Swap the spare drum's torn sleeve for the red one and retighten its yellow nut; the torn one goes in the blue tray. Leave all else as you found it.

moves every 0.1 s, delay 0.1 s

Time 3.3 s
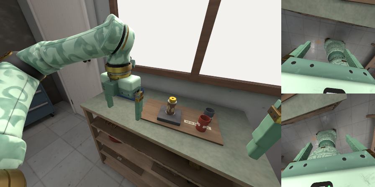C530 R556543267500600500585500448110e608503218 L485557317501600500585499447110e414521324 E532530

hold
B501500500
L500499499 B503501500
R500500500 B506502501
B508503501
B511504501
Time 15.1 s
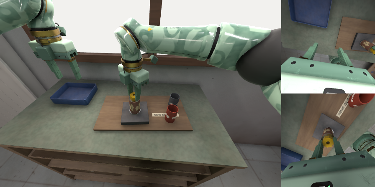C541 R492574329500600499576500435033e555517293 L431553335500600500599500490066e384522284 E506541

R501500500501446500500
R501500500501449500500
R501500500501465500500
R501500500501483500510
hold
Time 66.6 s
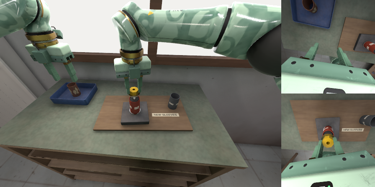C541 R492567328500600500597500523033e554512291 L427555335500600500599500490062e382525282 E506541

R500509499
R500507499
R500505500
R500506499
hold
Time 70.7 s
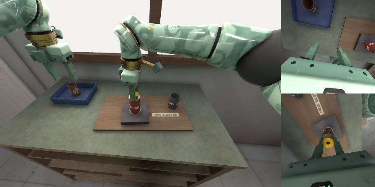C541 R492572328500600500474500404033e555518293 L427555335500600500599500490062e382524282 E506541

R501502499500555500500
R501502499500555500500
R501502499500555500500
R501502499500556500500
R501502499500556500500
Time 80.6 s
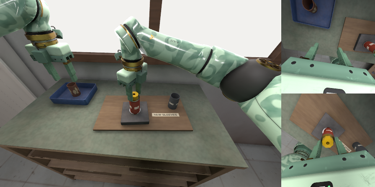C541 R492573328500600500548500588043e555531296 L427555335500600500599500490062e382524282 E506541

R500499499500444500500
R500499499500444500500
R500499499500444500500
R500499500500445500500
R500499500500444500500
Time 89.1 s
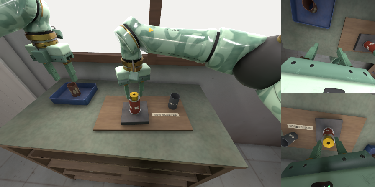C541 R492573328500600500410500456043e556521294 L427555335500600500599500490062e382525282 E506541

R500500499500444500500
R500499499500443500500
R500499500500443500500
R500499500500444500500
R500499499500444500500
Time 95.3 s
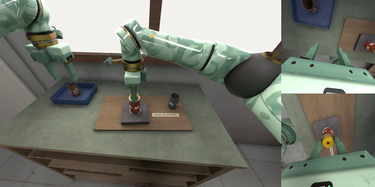C541 R492574328500600500487500599043e556528295 L427555335500600500599500490062e382525282 E506541

R500499499501444500500
R500499499501444500500
R500499500500444500500
R500499500500444500500
R500499500500444500500
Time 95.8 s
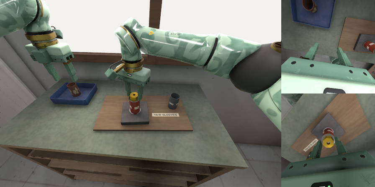C541 R492574328500600500408500538043e556523294 L427555335500600500599500490062e382525282 E506541

R500499499500444500500
R500499499500444500500
R500500499500444500500
R500500499500444500500
R500499499500444500500
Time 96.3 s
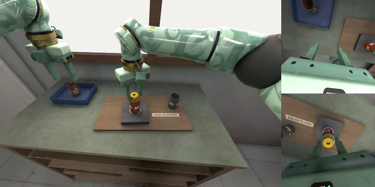C541 R492574328500600500421500439043e555519293 L427555335500600500599500490062e382525282 E506541

R500499500500444500500e500498499
R500499500500444500500
R500499499500444500500
R500499499500443500500
R501499500500444500500
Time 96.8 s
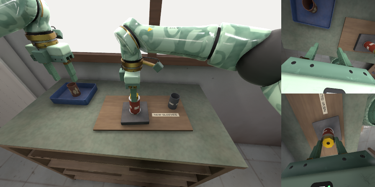C541 R492574328500600500523500403043e555517293 L427555335500600500599500490062e382525282 E506541

R501499500500444500500
R500500499500444500500
R500500499500444500500
R500499499500447500500
R500499500500464500500
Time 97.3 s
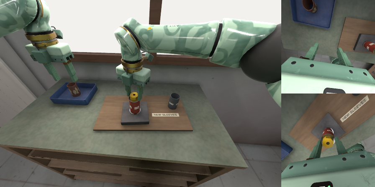C541 R492574328500600500592500462043e555515292 L427555335500600500599500490062e382525282 E506541

R500499500500483500500
R500499499500494500500
hold
hold
R500500500500500500460
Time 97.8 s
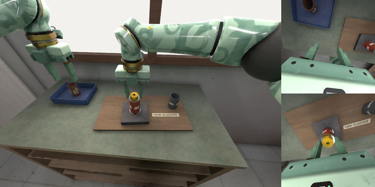C541 R492574328500600500600500496043e555515292 L427555335500600500599500490062e382525282 E506541

R500500500500500500460
R500500499500500500460
R501499499500500500490
R501499499500500500490
R501499499500500500490
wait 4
R500499499500523500500
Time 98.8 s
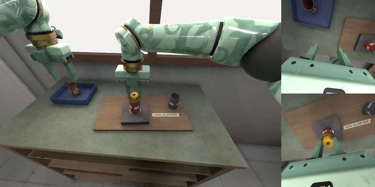C541 R492574328500600500600500496033e555515292 L427555335500600500599500490062e382525282 E506541

R500499499500545500500
R501499499500553500500e501505502
R501499499500553500500
R501499499500554500500
R500499499500554500500
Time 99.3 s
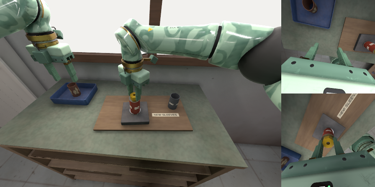C541 R492574329500600500565500424033e555517293 L427556335500600500599500490062e382525282 E506541

R500499499500553500500
R500499499500554500500
R500499499500554500500
R500499499500554500500
R500499499500554500500
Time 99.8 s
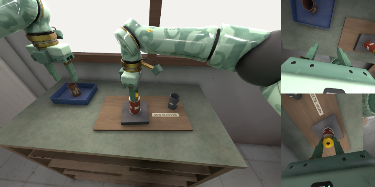C541 R492574329500600500472500404033e555518293 L427556335500600500599500490062e382525282 E506541

R500499500500554500500e502508502
R500499500500554500500
R500499500500554500500
R500499500500553500500
R501499500500551500500
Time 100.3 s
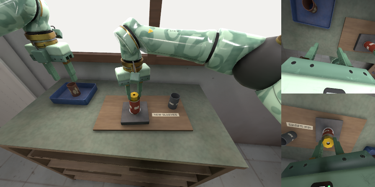C541 R492574328500600500402500481033e555521294 L427555335500600500599500490062e382524282 E506541

R501499500500539500500
R501499500500526500500
R501499500501520500500
R501499500501518500500
R501499500500518500500
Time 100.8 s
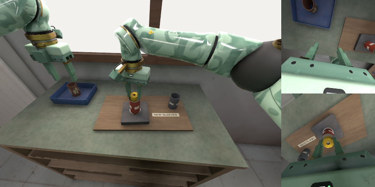C541 R492574328500600500406500534033e556523294 L427555335500600500599500490062e382524282 E506541

R501499500500518500500
R501499500500518500500
R501499500500518500500
R501499500500518500500
R501499500500517500500
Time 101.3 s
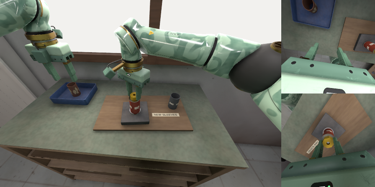C541 R492574328500600500421500561033e556523295 L427555335500600500599500490062e382524282 E506541

R501499500500517500500
R501499500500518500500
R501499500500518500500e501506501
R501499500500518500500
R501499500500518500500
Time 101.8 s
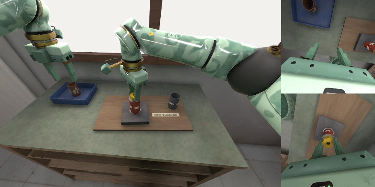C541 R492574328500600500445500583033e556525295 L427555335500600500599500490062e382524282 E506541

R501499499500518500500
R501499499500518500500
R501499499500518500500
R501499499500517500500
R501499499500517500500
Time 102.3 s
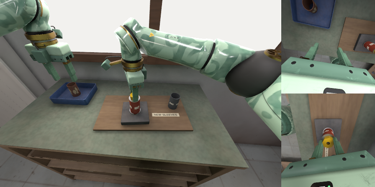C541 R492574328500600500476500597033e556527295 L427555335500600500599500490062e382524282 E506541

R501499499500518500500
R501499499500518500500
R501499499500518500500
R501499499500518500500
R500499499500494500500
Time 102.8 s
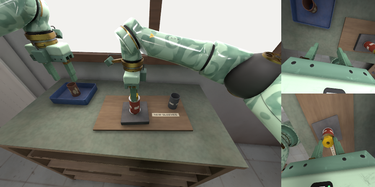C541 R492574328500600500507500600035e556528295 L427555335500600500599500490062e382524282 E506541

hold
hold
hold
hold
R499499499500503500500
R499499499500505500500
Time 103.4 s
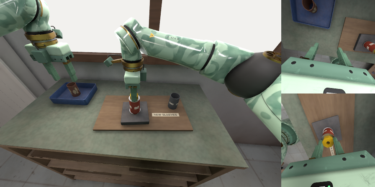C541 R492574328500600500499500600033e556528295 L427555335500600500599500490062e382524282 E506541

R499499499500505500500
hold
hold
R500499499500503500522
hold
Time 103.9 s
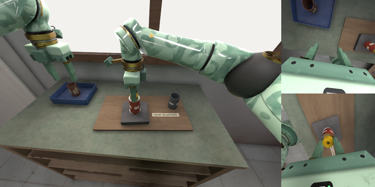C541 R492574328500600500502500600033e556528295 L427555335500600500599500490062e382524282 E506541

hold
R500500500
R500499500
R500495499
R500488499
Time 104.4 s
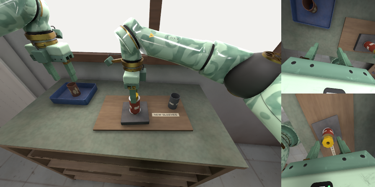C541 R492573328500600500504500600055e556528295 L427555335500600500599500490062e382524282 E506541

R501478499
R503470498
R511466494
R520466490
R529470486
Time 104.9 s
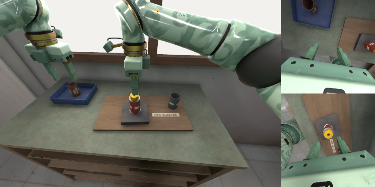C541 R497558326500600500504500600055e559518293 L427555335500600500599500490062e382524282 E506541

R534474483
R534478484500500500500
R530481485
R521487489
R513492493
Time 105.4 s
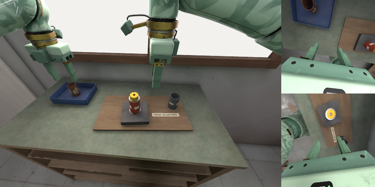C541 R512547319499600501505499600055e575511289 L427555335500600500599500490062e382524282 E506541

R506496497
hold
hold
hold
hold
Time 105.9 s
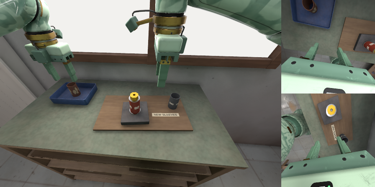C541 R514546319500600500504500600055e576511288 L427555335500600500599500490062e382524282 E506541

hold
hold
hold
hold
hold
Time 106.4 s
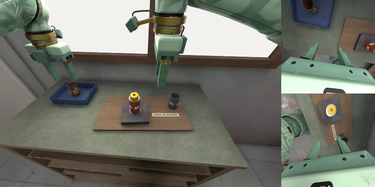C541 R514546319500600500504500600055e576511288 L427555335500600500599500490062e382524282 E506541

done
